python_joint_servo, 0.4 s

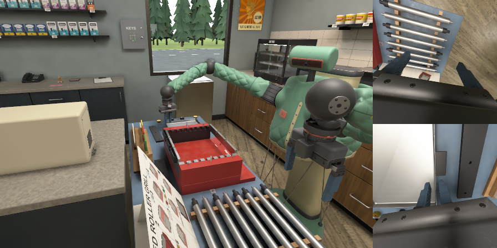R joints 119 54 -125 99 -75 77 117, 798 -386 70, 0 0 -100, 98 19 0, 20. L joints 143 77 -123 104 105 -105 26, 633 585 282, 0 0 -100, 0 100 0, 110. Torso joints 493. Base. Camera 1038 898 613, -26 -88 -40, -96 28 0
right.servo_j([2.069, 0.937, -2.180, 1.721, -1.313, 1.335, 2.044])
right.gripper.move(0.020)
left.servo_j([2.501, 1.342, -2.154, 1.819, 1.837, -1.836, 0.455])
left.gripper.move(0.110)
torso.move(0.493)
base.move(0.000, 0.000, 0.000)

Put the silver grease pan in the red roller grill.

right.servo_j([2.007, 0.956, -2.144, 1.723, -1.357, 1.328, 2.246])
